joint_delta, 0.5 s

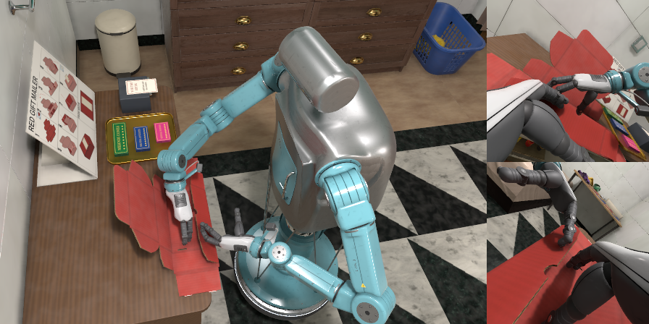R joints 54 7 -53 84 62 -74 -41, 462 66 15, 4 3 -100, -7 100 3, 96, tips 14 -12 123, 21 97 126, 4 107 125. L joints -11 50 -34 129 130 11 -14, 354 92 62, 21 -97 -15, -96 -23 13, 96, tips 15 12 123, 21 -102 125, 6 -103 126. Torso joints 261. Base. Camera 534 763 1234, -20 -59 -78, -97 22 8

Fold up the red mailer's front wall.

R498498494488497501492488t499505501i501495501m501500500 L303324717472439221422499t500500500i500496499m497492498 B500500500
